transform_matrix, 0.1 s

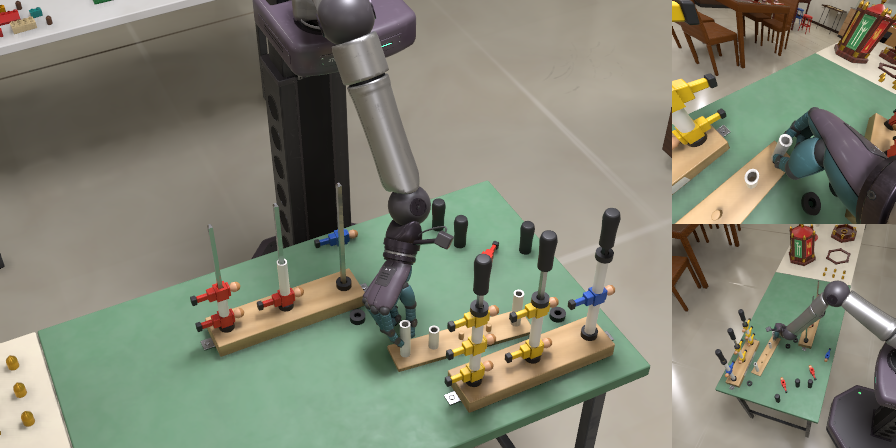R 698 -145 57, 37 13 -92, 34 -94 0, 5, tips 15 32 124, 16 60 125, 6 44 64, -10 41 57, -22 41 52. Base. Camera 1781 -709 1464, -68 28 -68, 41 91 -4
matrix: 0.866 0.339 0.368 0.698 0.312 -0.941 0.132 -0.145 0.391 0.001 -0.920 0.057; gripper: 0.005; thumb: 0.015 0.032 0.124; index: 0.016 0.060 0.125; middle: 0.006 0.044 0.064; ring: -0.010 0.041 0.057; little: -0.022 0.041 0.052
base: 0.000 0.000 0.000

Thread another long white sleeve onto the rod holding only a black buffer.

matrix: 0.866 0.338 0.368 0.698 0.312 -0.941 0.131 -0.145 0.391 0.001 -0.920 0.060; gripper: 0.000; thumb: 0.018 0.048 0.119; index: 0.018 0.045 0.120; middle: 0.006 0.045 0.063; little: -0.021 0.042 0.051
